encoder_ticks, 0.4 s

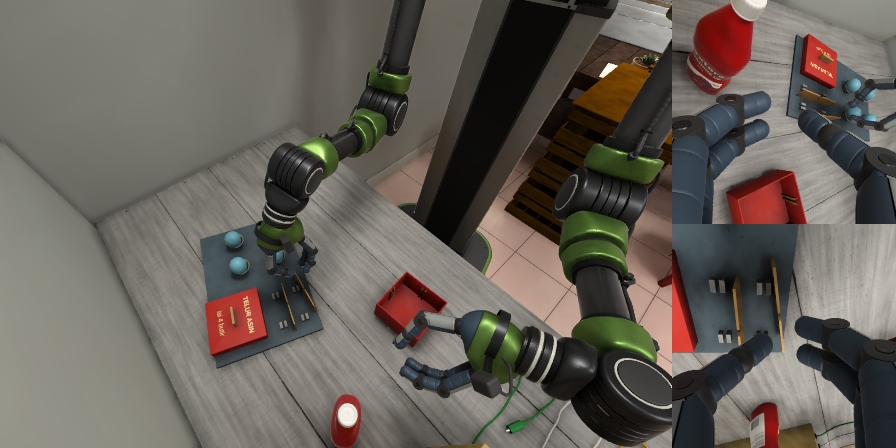R joints -2 9 99 -7 -73 -149, 580 -183 115, -1 22 -98, -91 40 10, 16, tips 0 -17 146, 12 16 146, -12 16 146. L joints 8 20 83 83 -99 64, 640 91 226, 40 -68 -62, -45 -73 51, 20, tips 0 19 145, 12 -18 147, -12 -18 147. Torso joints 575. Base. Camera 795 69 702, -49 -34 -80, -57 82 0
2021,2154,3177,1968,1216,349,16,0,-17,146,12,16,146,-12,16,146,2143,2274,2988,2998,922,2779,20,0,19,145,12,-18,147,-12,-18,147,575,0,0,2048

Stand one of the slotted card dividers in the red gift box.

2019,2153,3159,1966,1234,354,17,0,-17,146,12,17,146,-12,17,146,2143,2274,2985,2997,923,2777,20,0,19,145,12,-18,147,-12,-18,147,576,0,0,2048
